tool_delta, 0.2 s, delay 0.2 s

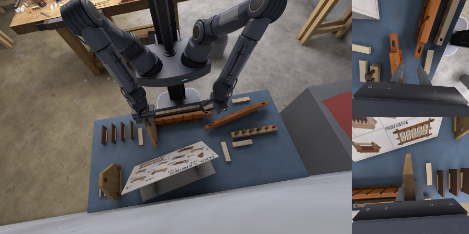R -228 790 333, 3 98 -21, -99 -1 -15, 18. L 143 839 420, 0 100 0, -29 -1 96, 38. Base. Camera 947, -9 90 42, 99 10 0

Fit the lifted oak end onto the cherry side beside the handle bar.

R500499499500500500482 L399465507501499492500 B500500500
